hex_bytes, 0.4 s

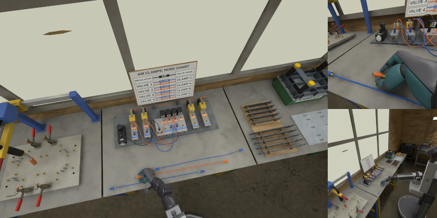R -183 1152 108, -68 73 -11, -17 -1 98, 5, tips 17 31 122, 16 65 123, 6 36 87, -9 32 78, -18 32 70. Base. Camera 1165, -2 88 47, 100 2 0

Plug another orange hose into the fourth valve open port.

7E17F481C800800800F0C7E28078047FA7F07FE800800800800800800800800800800800800
